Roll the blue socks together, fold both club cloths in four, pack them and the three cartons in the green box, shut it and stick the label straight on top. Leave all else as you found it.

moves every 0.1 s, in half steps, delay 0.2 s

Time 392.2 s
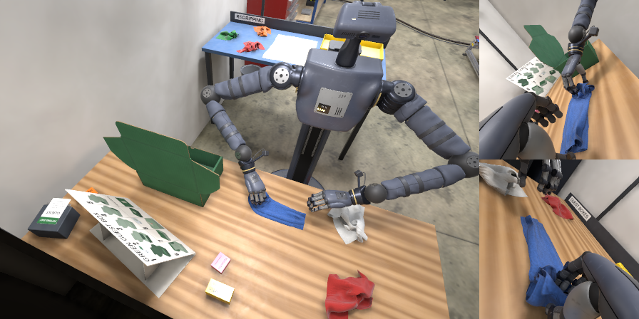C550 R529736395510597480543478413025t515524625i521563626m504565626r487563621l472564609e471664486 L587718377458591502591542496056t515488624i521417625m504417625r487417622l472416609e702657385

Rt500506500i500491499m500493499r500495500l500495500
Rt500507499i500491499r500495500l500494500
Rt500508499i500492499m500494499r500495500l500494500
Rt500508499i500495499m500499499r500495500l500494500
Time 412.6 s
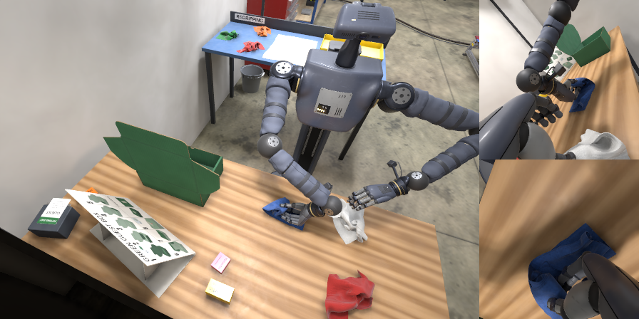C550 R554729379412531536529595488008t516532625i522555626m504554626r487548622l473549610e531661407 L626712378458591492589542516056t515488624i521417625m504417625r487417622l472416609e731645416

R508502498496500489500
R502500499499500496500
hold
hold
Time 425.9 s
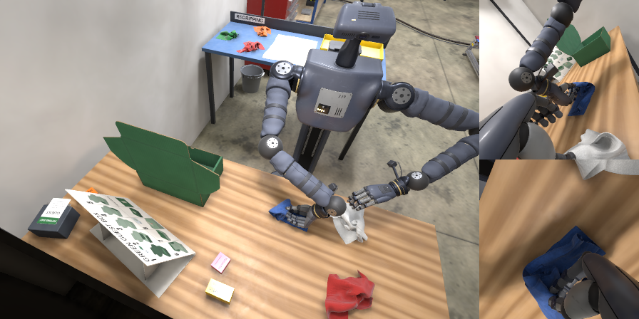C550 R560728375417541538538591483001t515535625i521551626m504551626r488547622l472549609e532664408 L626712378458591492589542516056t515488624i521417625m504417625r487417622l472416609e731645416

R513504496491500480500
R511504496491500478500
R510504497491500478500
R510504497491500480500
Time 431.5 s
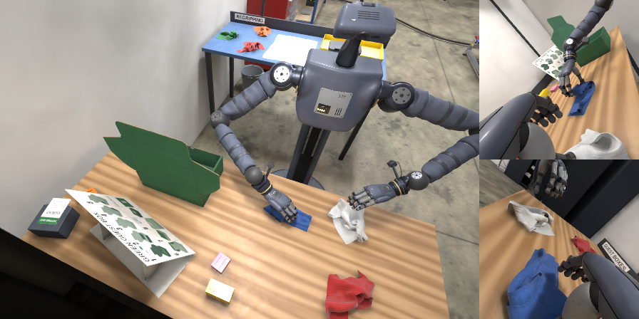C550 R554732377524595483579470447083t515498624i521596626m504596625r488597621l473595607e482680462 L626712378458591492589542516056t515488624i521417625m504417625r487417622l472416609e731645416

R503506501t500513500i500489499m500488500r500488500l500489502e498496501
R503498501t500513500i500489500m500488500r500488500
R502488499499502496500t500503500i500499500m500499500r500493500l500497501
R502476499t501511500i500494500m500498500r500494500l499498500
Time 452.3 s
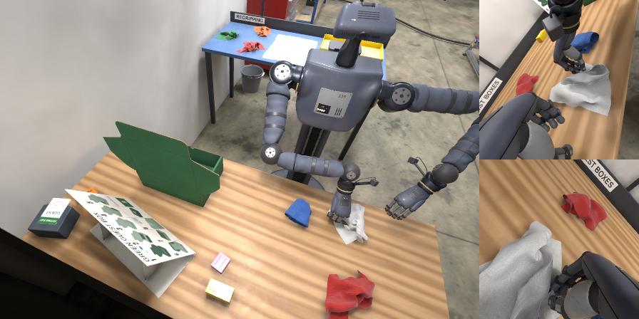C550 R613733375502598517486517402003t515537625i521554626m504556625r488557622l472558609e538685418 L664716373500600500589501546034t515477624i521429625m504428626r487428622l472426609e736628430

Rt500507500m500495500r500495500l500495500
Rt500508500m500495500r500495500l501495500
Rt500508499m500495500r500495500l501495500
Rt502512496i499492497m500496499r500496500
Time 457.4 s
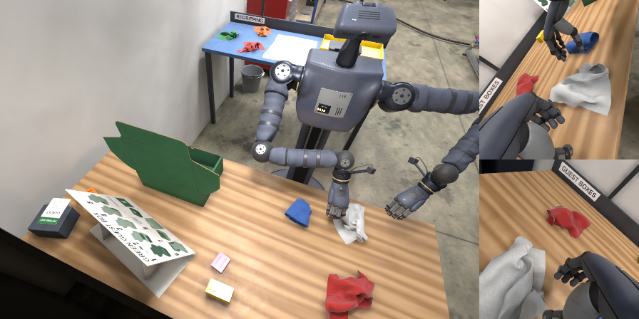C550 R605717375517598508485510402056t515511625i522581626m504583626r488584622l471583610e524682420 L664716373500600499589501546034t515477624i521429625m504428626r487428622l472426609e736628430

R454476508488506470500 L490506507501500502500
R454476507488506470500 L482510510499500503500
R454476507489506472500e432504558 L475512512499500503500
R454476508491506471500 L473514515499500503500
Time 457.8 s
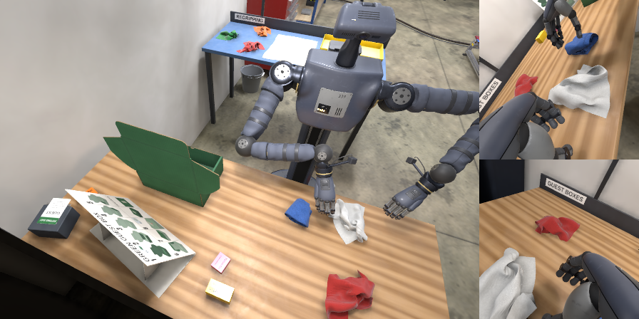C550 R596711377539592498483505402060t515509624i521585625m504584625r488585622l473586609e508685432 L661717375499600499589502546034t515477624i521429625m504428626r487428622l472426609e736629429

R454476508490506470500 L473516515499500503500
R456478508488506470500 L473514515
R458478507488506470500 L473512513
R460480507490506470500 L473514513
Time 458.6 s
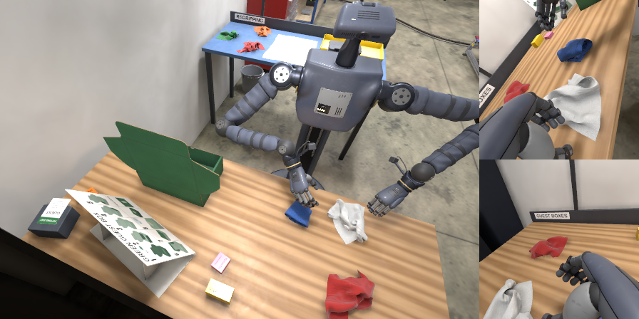C550 R579701379574564480475500403060t515509624i521585625m504584625r488585622l473586609e487686462 L649724380497600499589503546034t515477624i521429625m504428626r487428622l472426609e734637423

R468486504493506471500e481492552 L476520512
R474488504494506475500e486494542 L480524509
R480492504494504483500 L485526507
R490496501498502492500 L491524505
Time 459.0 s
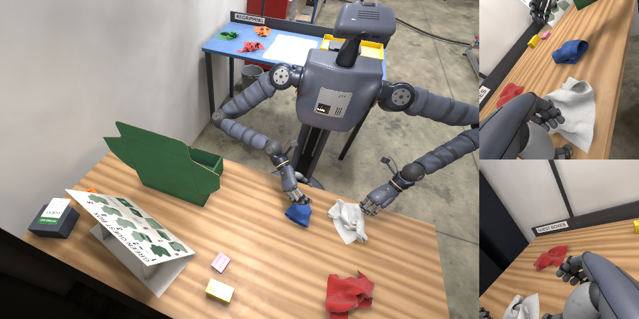C550 R572697380585546473470500405060t515509624i521585625m504584625r488585622l473586609e483684473 L644728383497600499589503546034t515477624i521429625m504428626r487428622l472426609e732642419

L495518504
hold
L498502501
hold
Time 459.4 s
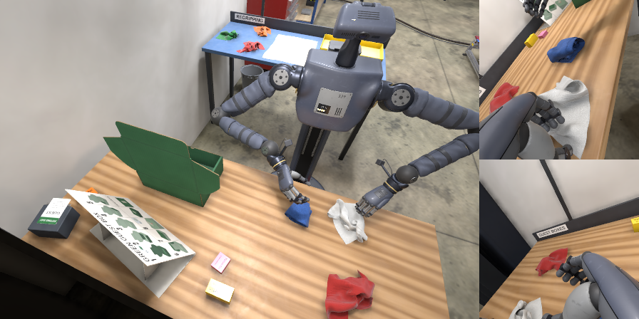C550 R571696380586543472469500405060t515509624i521585625m504584625r488585622l473586609e482684475 L643732384497600499589503546034t515477624i521429625m504428626r487428622l472426609e732646418

L500500500
hold
L500504500
L496508501
L494512502
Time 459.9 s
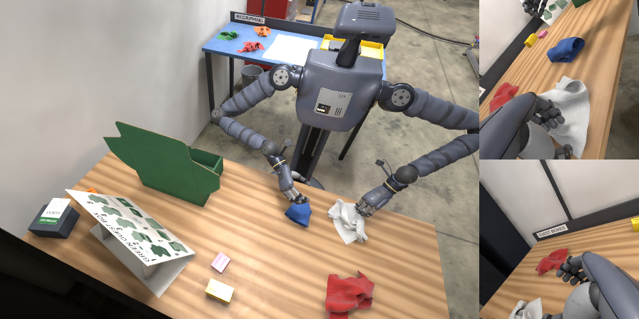C550 R571696380586543472469500405060t515509624i521585625m504584625r488585622l473586609e482684475 L642732384497600498589503546034t515477624i521429625m504428626r487428622l472426609e731646418

L494516500
L496518499
L498518501
L500514500
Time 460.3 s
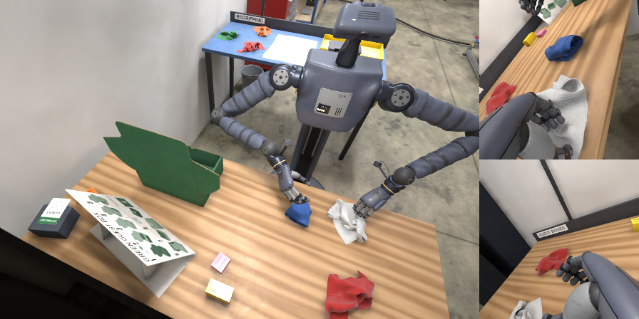C550 R571696380586543472469500405060t515509624i521585625m504584625r488585622l473586609e482684475 L641736384497600499589503546034t515477624i521429625m504428626r487428622l472426609e730649416

L498510501
hold
hold
hold
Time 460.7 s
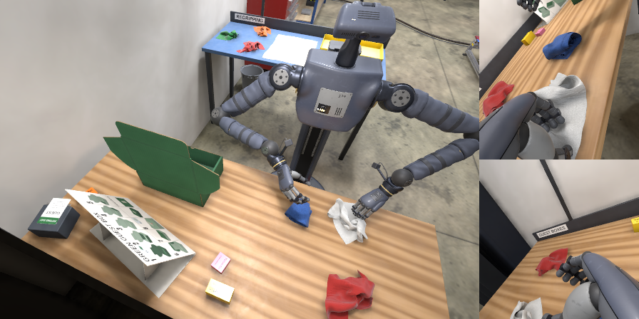C550 R571696380586543472469500405060t515509624i521585625m504584625r488585622l473586609e482684475 L641738384497600498589503546034t514478624i521429625m504428626r487428622l472426609e730650416

Lt501495501i500505500m500506500r500506500l500505500
Lt501495500
Li500505500m500506500r500506500l500505500
Lt501493500i500505500m500506500r500506500l500505500
Lt501495500i500505500m500506500r500506500l500505500
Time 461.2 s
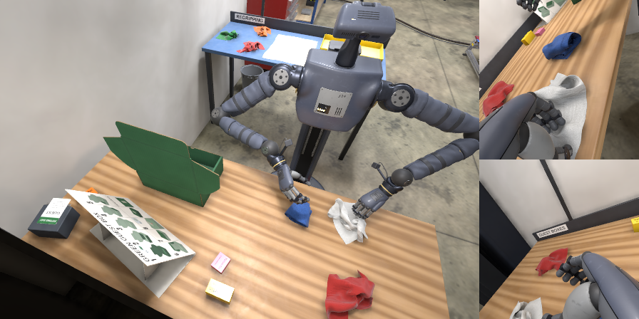C550 R571696380586543472469500405060t515509624i521585625m504584625r488585622l473586609e482684475 L641737384497600498589503546027t514476624i521434625m504434626r487434622l472431609e730650416

Li500505500m500506500r500506500l500505500
Lt501494500i500505500m500506500r500506500l500505500
Lt501494500i500505500m500506500r500506500l500505500
Lt500494500i500506500m500506500r500506500l501506500
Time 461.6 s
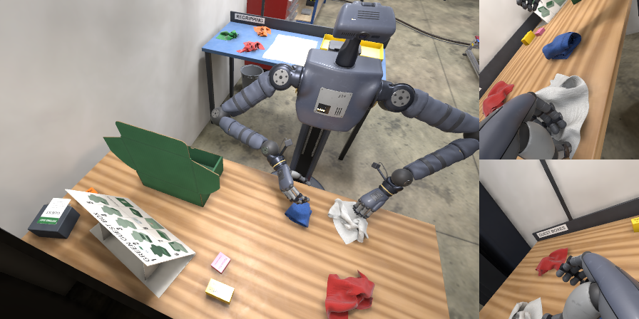C550 R571696380586543472469500405060t515509624i521585625m504584625r488585622l473586609e482684475 L641737384497600498589503546017t515473625i521439626m504441626r487441622l472437609e730650416

Lt500493500i500506500m500506500r500506499l501506500
Lt500492500i500506500m500506500r500506499l500506500
Lt501492499i500506499m500506499r500506500l500505500
Lt501491499i500507499m500506499l500505500
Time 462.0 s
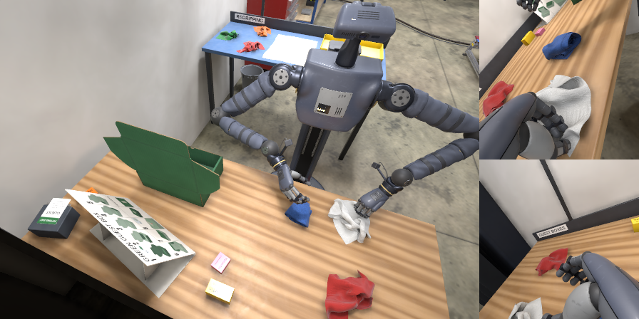C550 R571696380586543472469500405060t515509624i521585625m504584625r488585622l473586609e482684475 L641737384497600499589503546006t514468625i521446626m504448626r487449621l473444609e730650416

Lt501491499i500506499l500505500
Lt501489497i499504499m500503499l500504500
Lt503474490i498513495m501508496
Lt505461481i497520491m502512494
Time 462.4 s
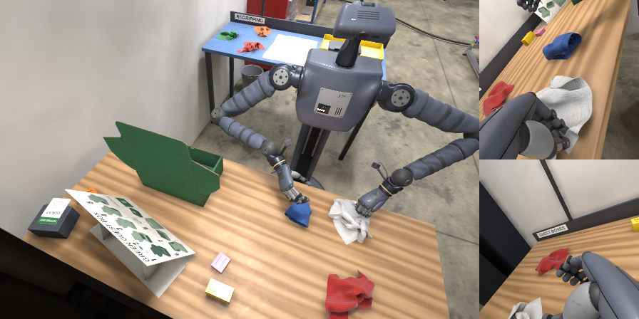C550 R571696380586543472469500405060t515509624i521585625m504584625r488585622l473586609e482684475 L641737384497600498589503546001t514465626i522449626m503451626r487453622l472450609e730650416

Lt506457478i498522489m502513493
Li498521490
hold
L502506499
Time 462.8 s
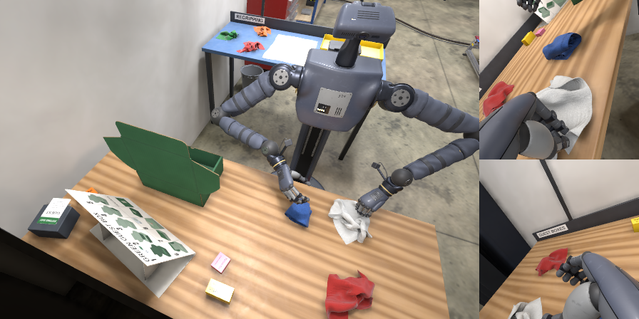C550 R571696380586543472469500405060t515509624i521585625m504584625r488585622l473586609e482684475 L641737384497600498589503546000t514464625i521449626m502451626r487453622l472451609e730650416

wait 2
R499500498499500498500 L503492497501500502500
R499500498499500496500 L506478492499500503500
R499498498498500494500 L506458486497500505500
R499498498498500494500 L508444485497500505500
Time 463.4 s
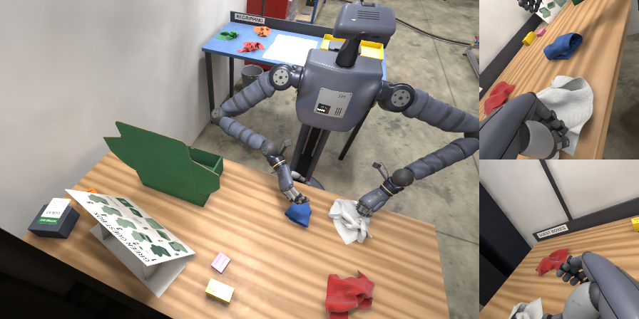C550 R571696380587542472469500405060t515509624i521585625m504584625r488585622l473586609e482684475 L641735383496600498589505546000t514464625i521450626m502450626r487453622l472451609e731648417

R497498499498500494500 L507440483497500505500
R497498499498500492500 L505440482497500505500
R499500496498500492500 L504442480498500507500
R499498496498500492500 L501442479496500508500
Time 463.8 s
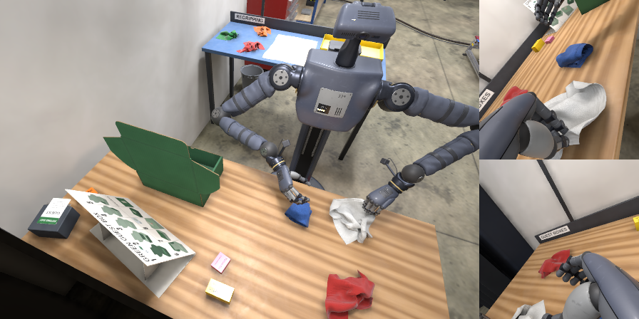C550 R571696379589537471469500405060t515509624i521585625m504584625r488585622l473586609e483685476 L643722379492600496589509546000t514464625i521449626m502450627r487453622l472451609e733640420

R499496498498500494500 L500442475495500510500
R499498498498500494500 L501444477495500510500
R499498498498500492500 L500444475495500510500
R497498499498500492500 L498444475495500510500
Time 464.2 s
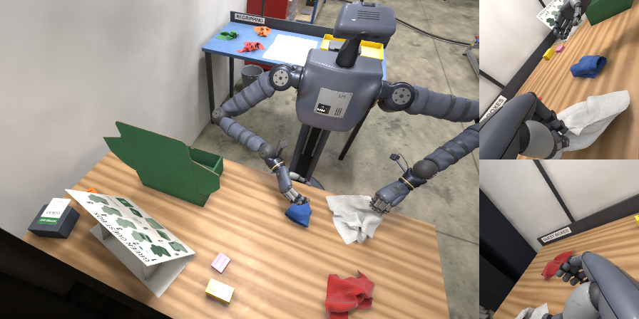C550 R571695378590532471470500405060t515509624i521585625m504584625r488585622l473586609e483686477 L643709374485599492588517545000t514464625i521449626m502450627r487453622l472451609e735635424

R497498497498500494500 L498442475495500510500
R499500496498500494500 L498442475495500510500
R499498498498500492500 L498444475495500512500
R499498498498500494500 L498444475495500512500
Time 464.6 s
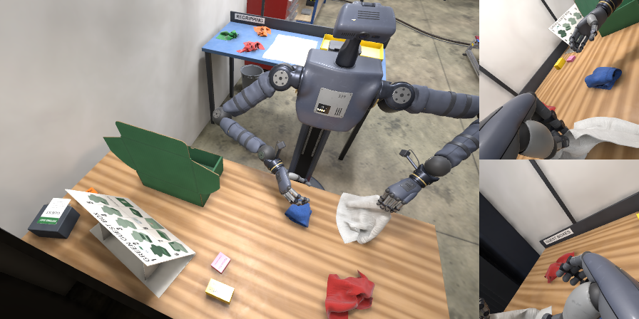C550 R570694378592527471470500405060t515509624i521585625m504584625r488585622l473586609e484687478 L642696368478597488586525544000t514464625i521449626m502450627r487453622l472451609e735631427

R499498498498500494500 L498444475495500510500
R499498498498500492500 L498444475493500511500
R499498496498502492500 L496444476493500511500
R499498496498502494500 L493442479495500510500
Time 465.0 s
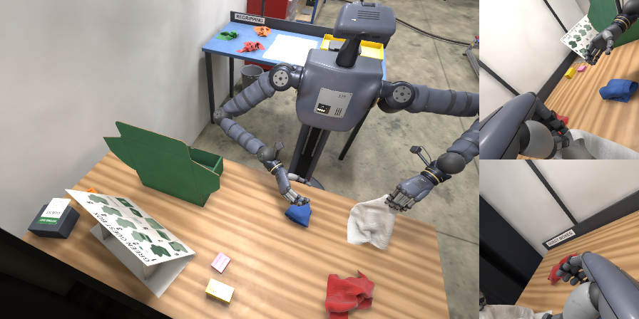C550 R570694377593521470470500405060t515509624i521585625m504584625r488585622l473586609e485688479 L642684362470594484584534543000t514464625i521450626m502450627r487453622l472451609e736629429

R499498498498500494500 L491442480495500512500
R499498498498500492500 L489444478495500512500
R499500498498500492500 L487444479495500512500
R499498496498500494500 L488444481493500511500
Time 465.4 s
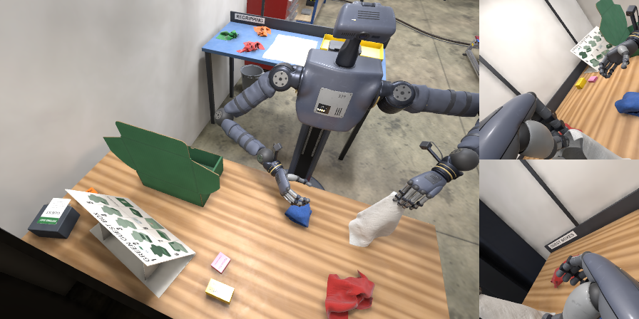C550 R570693377594516469469500405060t515509624i521585625m504584625r488585622l473586609e486690479 L640671357462590481580543541000t514464625i521450626m502450627r487453622l472451609e736630429

R497498497498500494500 L488442483493500511500
R497498499498500492500 L486442483495500512500
R499498498498500492500 L486442482495500512500
R499498496498500494500 L487444479493500511500
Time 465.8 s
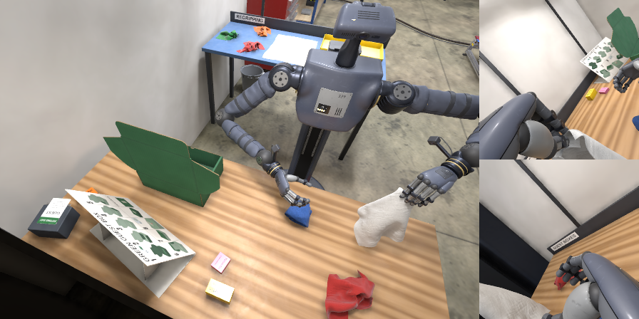C550 R570693376595511469469500405060t515509624i521585625m504584625r488585622l473586609e487690480 L636658353454586477576551539000t514464625i521450626m502450627r487453622l472451609e735632426

R499498496498500494500 L486444482493500511500
R499498498498500492500 L488446483495500512500
R500498500498500494500 L489456487495500510500
R499500498499500496500 L493468490496500508500
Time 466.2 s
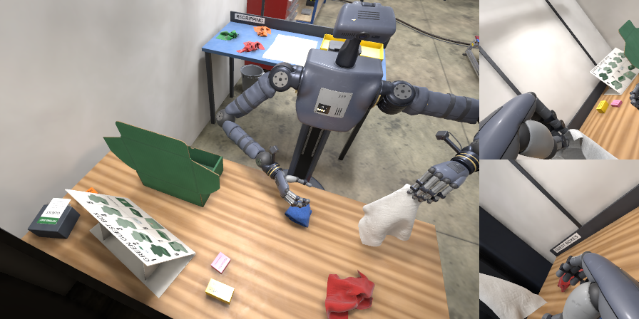C550 R570692375595505469469500405060t515509624i521585625m504584625r488585622l473586609e488692480 L633645349448581473572559537000t514464625i521450626m502450627r487453622l472451609e734634422

L496482495
R500500500
hold
L500500500
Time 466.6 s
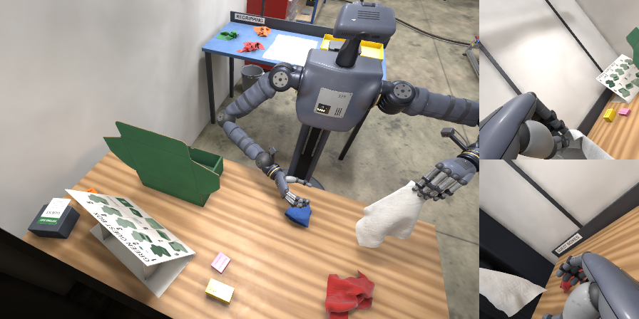C550 R570692375595503469469500405060t515509624i521585625m504584625r488585622l473586609e488692480 L632641347445579472570562536000t514464625i521450626m502450627r487453622l472451609e733635420

hold
hold
hold
hold
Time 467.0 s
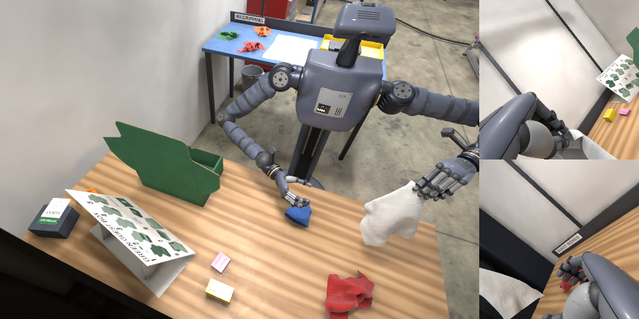C550 R570692375595504469469500405060t515509624i521585625m504584625r488585622l473586609e488692480 L632641347445579472570562536000t514464625i521450626m502450627r487453622l472451609e733635420

hold
hold
hold
hold
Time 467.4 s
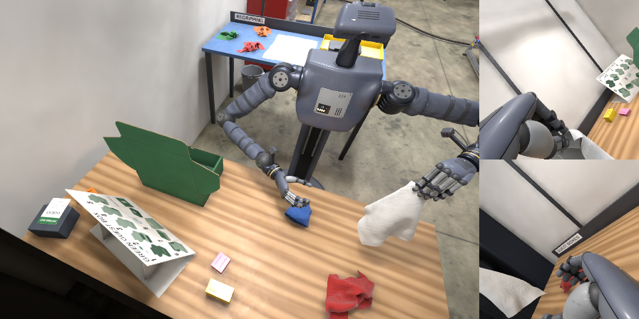C550 R570692375595504469469500405060t515509624i521585625m504584625r488585622l473586609e488692480 L632641347445579472570562536000t514464625i521450626m502450627r487453622l472451609e733635420

hold
hold
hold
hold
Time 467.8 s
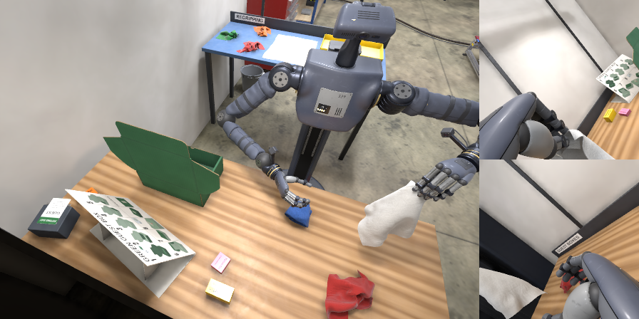C550 R570692375595504469469500405060t515509624i521585625m504584625r488585622l473586609e488692480 L632641347445579472570562536000t514464625i521450626m502450627r487453622l472451609e733635420

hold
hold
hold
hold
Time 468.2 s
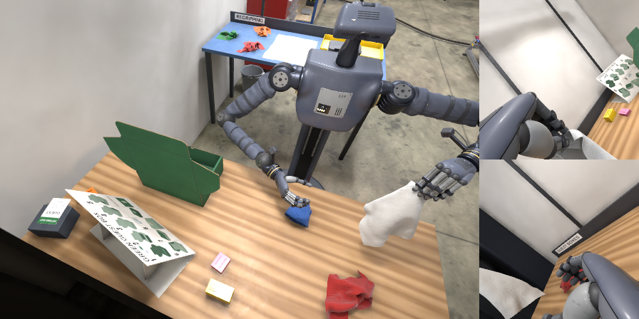C550 R570692375595504469469500405060t515509624i521585625m504584625r488585622l473586609e488692480 L632641347445579472570562536000t514464625i521450626m502450627r487453622l472451609e733635420

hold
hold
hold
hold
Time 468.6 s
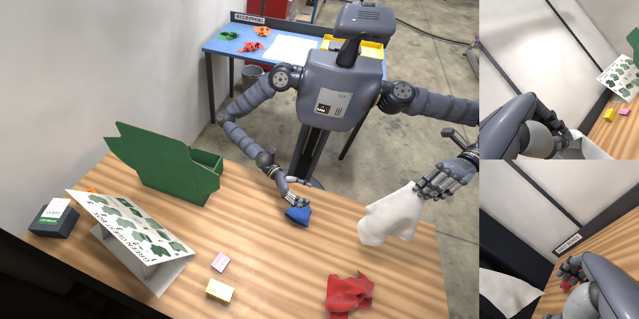C550 R570692375595504469469500405060t515509624i521585625m504584625r488585622l473586609e488692480 L632641347445579472570562536000t514464625i521450626m502450627r487453622l472451609e733635420

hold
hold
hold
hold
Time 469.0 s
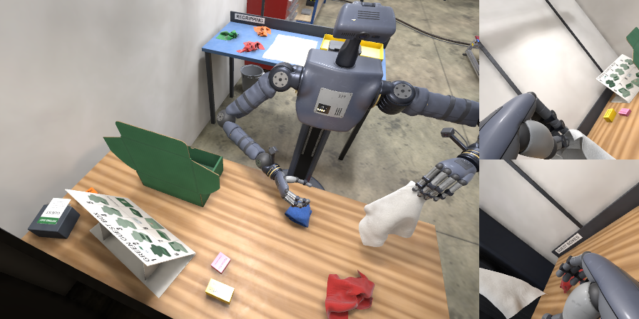C550 R570692375595504469469500405060t515509624i521585625m504584625r488585622l473586609e488692480 L632641347445579472570562536000t514464625i521450626m502450627r487453622l472451609e733635420

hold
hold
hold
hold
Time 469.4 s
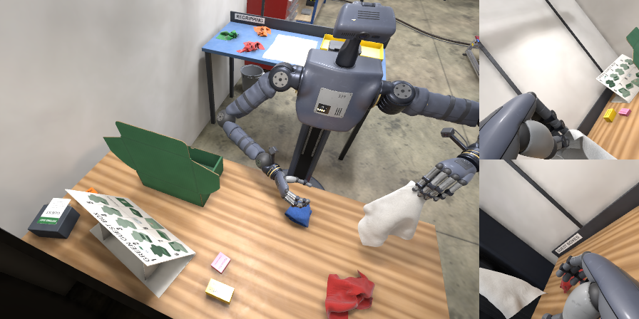C550 R570692375595504469469500405060t515509624i521585625m504584625r488585622l473586609e488692480 L632641347445579472570562536000t514464625i521450626m502450627r487453622l472451609e733635420

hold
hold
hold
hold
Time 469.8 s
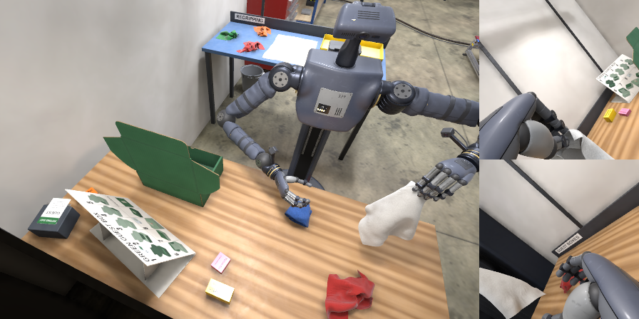C550 R570692375595504469469500405060t515509624i521585625m504584625r488585622l473586609e488692480 L632641347445579472570562536000t514464625i521450626m502450627r487453622l472451609e733635420

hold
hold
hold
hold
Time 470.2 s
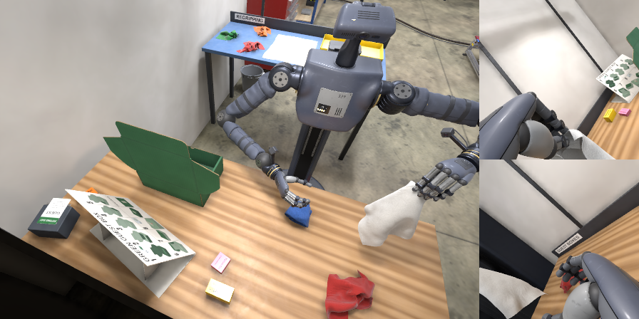C550 R570692375595504469469500405060t515509624i521585625m504584625r488585622l473586609e488692480 L632641347445579472570562536000t514464625i521450626m502450627r487453622l472451609e733635420

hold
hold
L496500501501494497500
L494498502503490497500
L491496505507484496500
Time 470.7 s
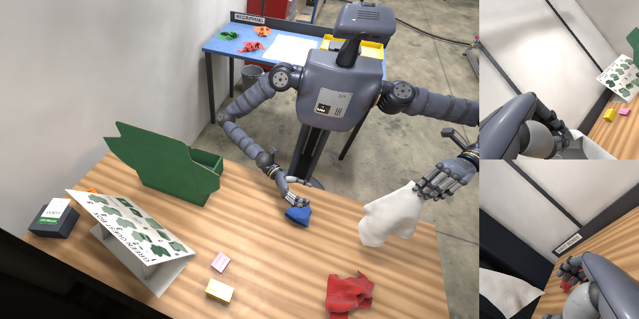C550 R570692375595504469469500405060t515509624i521585625m504584625r488585622l473586609e488692480 L632641347445579472570561536000t514464625i521450626m502450627r487453622l472451609e733635420

L491496505508480493500
L489494504508478493500
L489494504508478493500
L490494503508478493500
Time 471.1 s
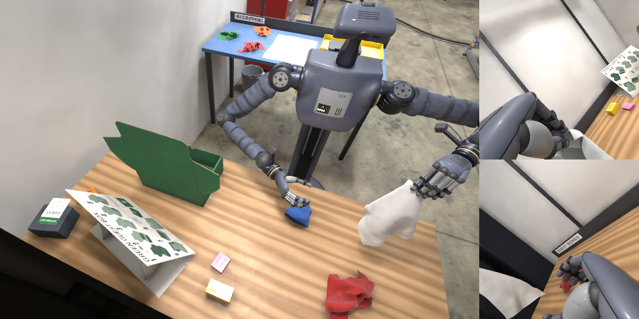C550 R570692375595504469469500405060t515509624i521585625m504584625r488585622l473586609e488692480 L631640348453583469567556548000t514464625i521450626m502450627r487453622l472451609e732636418

L490494503508476493500
L488496502508476493500e485502465
L488496502508478493500
L489496504508478493500
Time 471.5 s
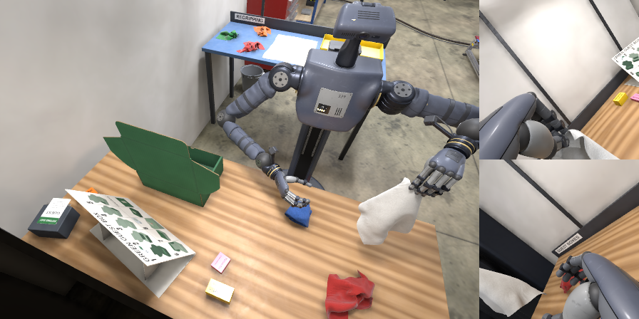C550 R570692375595504469469500405060t515509624i521585625m504584625r488585622l473586609e488692480 L629639348463587467560549563000t514464625i521450626m502450627r487453622l472451609e729637411

L489496504510478493500
L489494504510478493500
L490494501508478493500
L490496501508478493500
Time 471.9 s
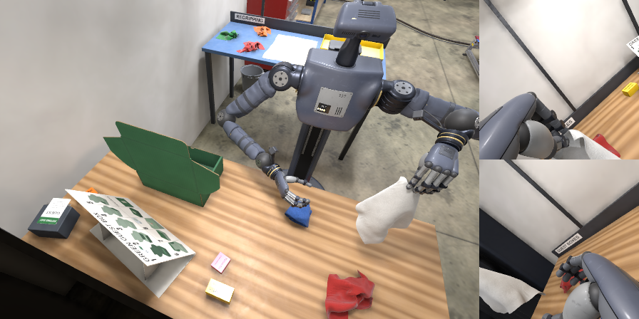C550 R570692375595504469469500405060t515509624i521585625m504584625r488585622l473586609e489691480 L627639349471590468552543574000t514464625i521450626m502450627r487453622l472451609e725638404

L489496504508478493500
L489494504508478493500e458484455
L489496504508478491500
L489496504508478491500
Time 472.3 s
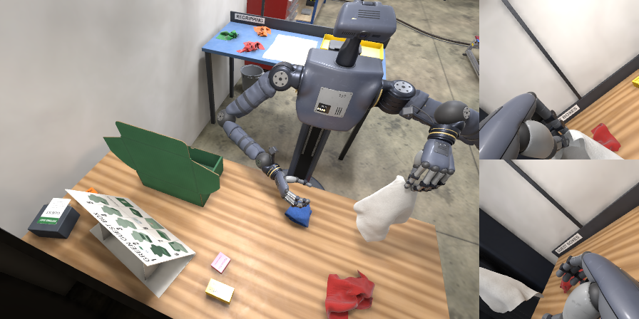C550 R570692375595504469469500405060t515509624i521585625m504584625r488585622l473586609e488692480 L625638350482594471538534586000t514464625i521450626m502450627r487453622l472451609e714636391

L490496501508478493500
L492496501507482496500
L494498502505488496500
L498498501503494497500
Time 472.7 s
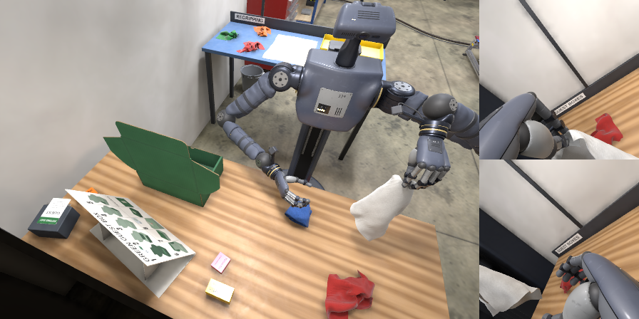C550 R569692375595504469469500405060t515509624i521585625m504584625r488585622l473586609e488692480 L623637350492596474525527593000t514464625i521449626m502450627r487453622l472451609e705633383

hold
hold
hold
hold
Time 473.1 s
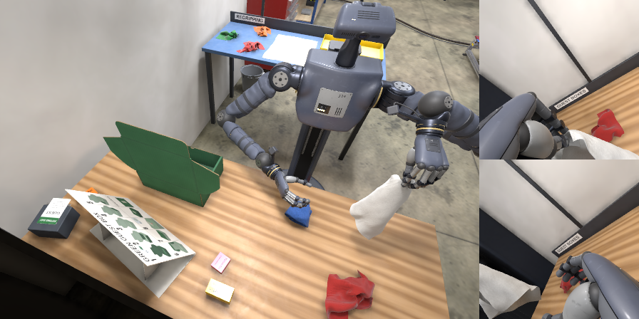C550 R570692375595504469469500405060t515509624i521585625m504584625r488585622l473586609e488692480 L622637350494597476521525595000t514464625i521449626m502450627r487453622l472451609e703632382

hold
hold
hold
hold
